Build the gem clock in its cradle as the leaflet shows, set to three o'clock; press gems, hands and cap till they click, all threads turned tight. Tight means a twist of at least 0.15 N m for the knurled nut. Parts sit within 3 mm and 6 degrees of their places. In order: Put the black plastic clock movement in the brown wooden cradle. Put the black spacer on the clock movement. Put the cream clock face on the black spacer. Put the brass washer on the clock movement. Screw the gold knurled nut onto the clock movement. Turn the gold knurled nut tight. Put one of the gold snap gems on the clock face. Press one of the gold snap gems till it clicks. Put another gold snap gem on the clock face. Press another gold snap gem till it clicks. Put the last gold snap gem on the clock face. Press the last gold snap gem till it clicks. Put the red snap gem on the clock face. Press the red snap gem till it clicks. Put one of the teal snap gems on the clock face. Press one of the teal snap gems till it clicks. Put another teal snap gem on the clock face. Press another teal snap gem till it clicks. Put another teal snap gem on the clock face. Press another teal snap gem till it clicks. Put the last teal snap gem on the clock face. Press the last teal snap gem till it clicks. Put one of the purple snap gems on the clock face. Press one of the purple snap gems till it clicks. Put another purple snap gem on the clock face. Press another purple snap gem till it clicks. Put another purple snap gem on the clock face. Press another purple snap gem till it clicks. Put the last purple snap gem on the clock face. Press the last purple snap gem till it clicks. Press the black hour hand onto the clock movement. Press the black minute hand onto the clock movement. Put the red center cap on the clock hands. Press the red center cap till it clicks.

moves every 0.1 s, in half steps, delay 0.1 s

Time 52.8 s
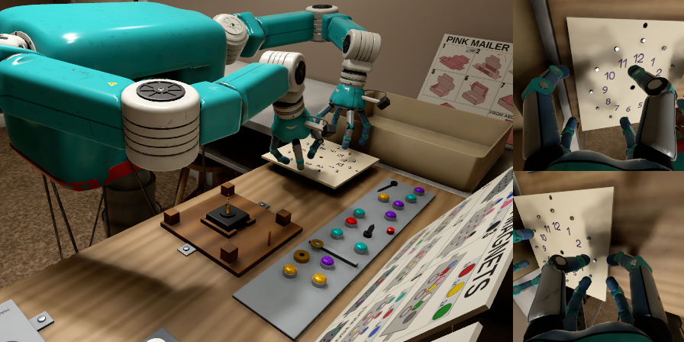C527 R527588441527591530404529499037t500475623i525500623m500525623r475500623e471545366 L554590472489599488507488401106t500560623i559500623m500441623r440500623e547533550

R500516500 L499516502499500502500
R498522499 L499524502
R500524500 L500526500
R502516504 L497518498
R504506508 L493508495
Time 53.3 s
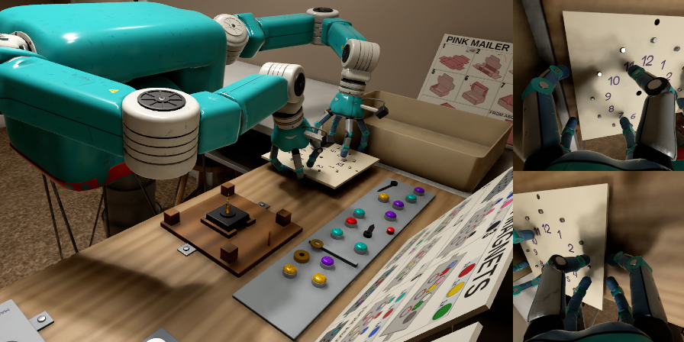C527 R527594441527591530404529499037t500475623i525500623m500525623r475500623e471549366 L554596472488598487507488401106t500560623i559500623m500441623r440500623e547535550

R506500509 L490502493
R508498510 L490498490
R506498512 L490496490
R506498512m500499500 L490496490
R506496512m500498500 L490496490497502501500i496500501
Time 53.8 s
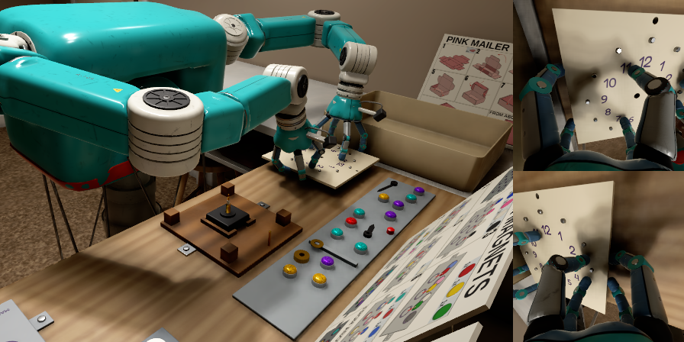C527 R528595442526592530404528499039t500475623i527500624m500527623r475500623e472549368 L553596471489599488507489401109t500560623i563500622m500437623r440500623e548536549

R505492511i497500499m500497500 L491494492i495500502m500505501
R505486511i496500499r499500500 L491486492i493500502m500506501
R504478508i495500499m500495499 L490478490i492500502m500507501
R499470504 L486474488i491500502m500508502
R496468499i494500499m500494499 L483470483i490500502m500509502e505490489
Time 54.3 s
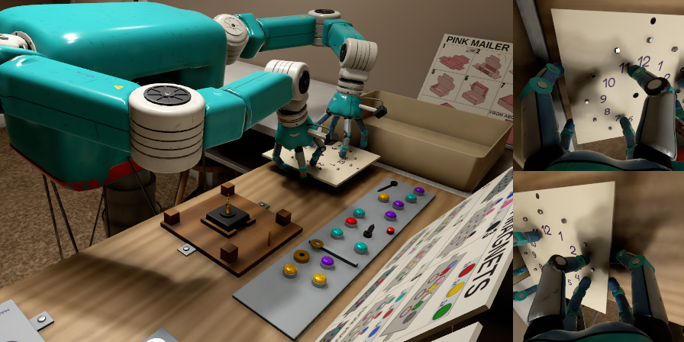C527 R529592442526592529404527498040t500475623i528500624m500528624r475500623e472547368 L553594470489599488507489401110t500560623i564500623m500437622r440500623e548536548

R490466493i494500499m500494499 L477468477i489500502
R486466488i493500499m500493499 L472470471i489500501m500510501
R481470482 L466474464i488500501
R479472478i493500498m500493498 L465474459m500511501
R478474475i492500498m500492498 L464476458i487500502
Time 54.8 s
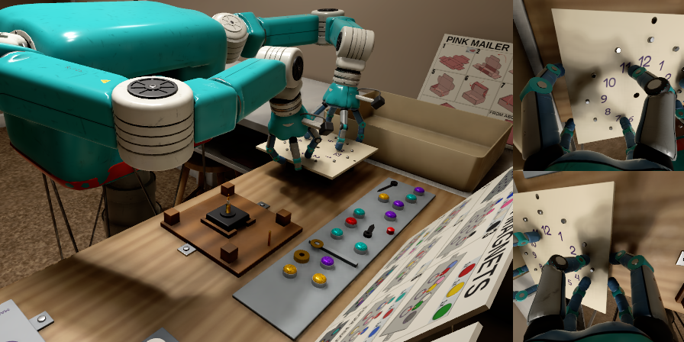C527 R524586436526592529404528498039t500475623i528500624m500528624r474500623e470544362 L548587465489599488507489401109t500560623i563500622m500438623r440500623e550534544

R477476474504498498500 L462476457m500511502
R475478473i492500498m500492498 L460480455i486500502m500512502
R475480473i491500498m500491498 L459482454
R475482473 L459484454497500501500i485500502m500513502
R473484472 L459488454i484500502
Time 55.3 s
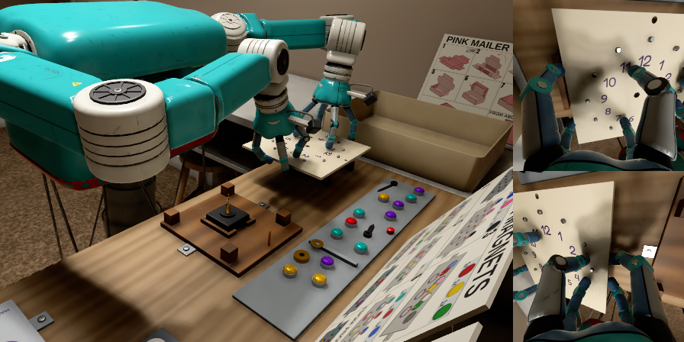C527 R516582427526592529404528498039t500475623i527500624m500527624r474500623e464542352 L540583455489599488507489401108t500560623i563500622m500438623r440500623e555536534

R472488471i490500497m500490497 L458492452
R473492469 L456494450i484500501m500514501
R473494469 L456494450i483500501
R470494470i490500497m500490497 L456496450m500515501
R470494470 L455496449
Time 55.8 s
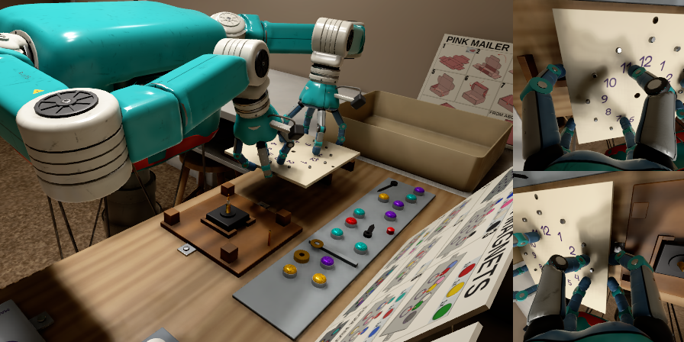C527 R508581415526592529404528498039t500475623i526500623m500527624r474500623e455542341 L532582444490599488508489401108t500560623i562500623m500439623r440500623e559539520

R471494468 L455496449i482500502
R473496469m500489497 L456496450e503500439
R473494469502498497500i489500497 L456496450496500502500m500515502
R471494468m500489496 L455494449i481500502
R471494468 L456494448m500516502
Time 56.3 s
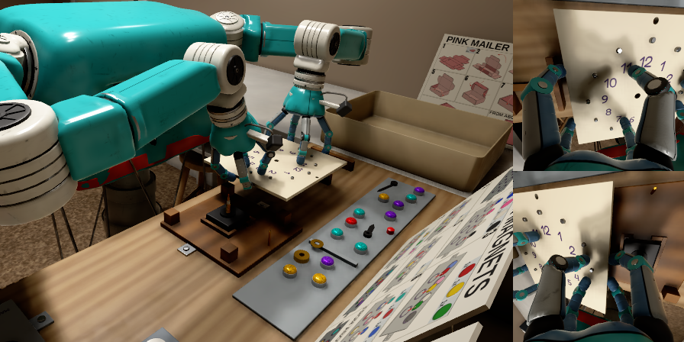C527 R498581404526592529404528498038t500475623i526500623m500526623r474500623e444543331 L522582433490599488508489401108t500560623i561500623m500439623r440500623e560540505

R473496469m500489496 L456496450
R473494469 L456496450i481500501
R473494469504498498500 L455494449m500517501
R473494469m500489496 L455494449i480500501
R473496469i488500496 L455496449
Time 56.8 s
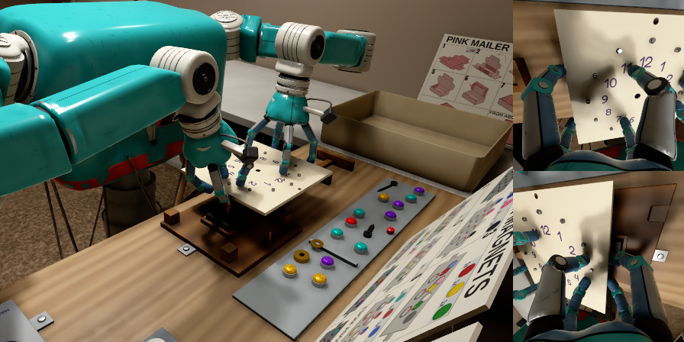C527 R489581392525592529404527497038t500475623i526500623m500526623r474500623e430543324 L513582421490599489508489401107t500560623i561500623m500439623r440500623e558540489

R473496469 L455494449m500517501
R474496470m500488497 L456494450
R475494473 L457494453i479500501
R480494479 L462496459495500504500m500518501
R486494485 L468494466
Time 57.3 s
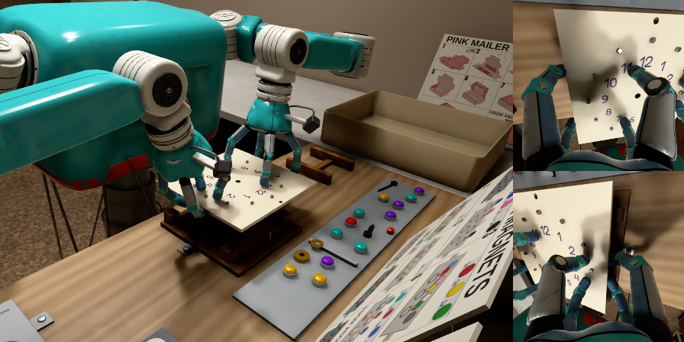C527 R481582382525592529404527497038t500475623i526500623m500526623r474500623e415543319 L505583411490599489508489401107t500560623i561500623m500439623r440500623e553540475

R493494493 L475494473
R497494501 L479494478i479500501
R501494506
R505494511503498495500m500487496 Li478500501
Ri488500496 Lm500519501
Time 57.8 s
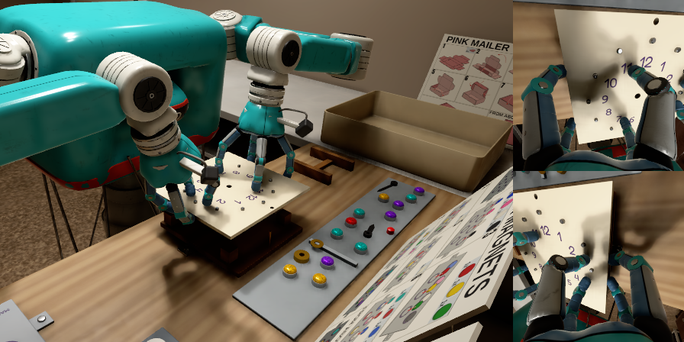C527 R478582378525592530404527497038t500475623i526500623m500526623r474500623e408542318 L502583407489599488509489401107t500560623i561500623m500439623r440500623e551540470

hold
hold
Ri487500496
hold
Rm500487495 Li477500501m500520501
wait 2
R506496512 L487496491
R506502512 L487500491
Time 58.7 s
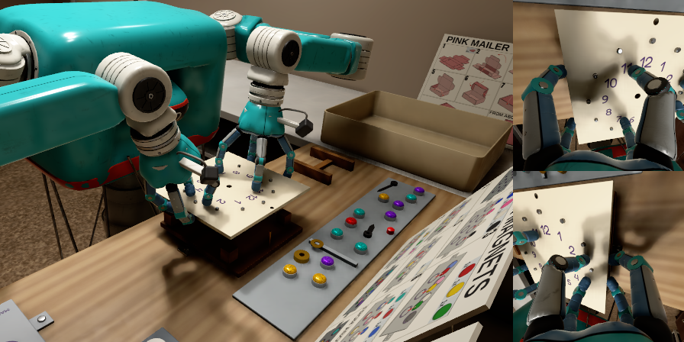C527 R478582378525592530404527497037t500475623i526500623m500526623r474500623e408542318 L502583407489599488509489401107t500560623i560500623m500440623r440500623e551540470

R506506512 L488504489
R506506512m500487496 L488506489i477500500m500521501
R506506512 L487506491
R508506513 L488506492
R508506513 L488506492
